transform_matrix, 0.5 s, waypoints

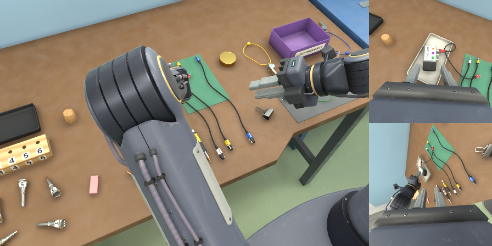R 422 -105 198, 64 49 -60, -43 -42 -80, 21. L 636 107 81, 66 12 -74, 22 -97 4, 53. Camera 91 292 761, 49 -29 -82, -50 -87 2
right matrix: 0.639 -0.433 0.636 0.422 -0.768 -0.415 0.488 -0.105 0.053 -0.800 -0.598 0.198; gripper: 0.021
left matrix: 0.715 0.223 0.662 0.636 0.195 -0.974 0.118 0.107 0.671 0.045 -0.740 0.081; gripper: 0.053

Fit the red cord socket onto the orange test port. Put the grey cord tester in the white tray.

right matrix: 0.638 -0.433 0.636 0.422 -0.768 -0.416 0.487 -0.105 0.054 -0.799 -0.598 0.198
left matrix: 0.717 0.225 0.660 0.601 0.197 -0.973 0.118 0.101 0.669 0.045 -0.742 0.139; gripper: 0.070
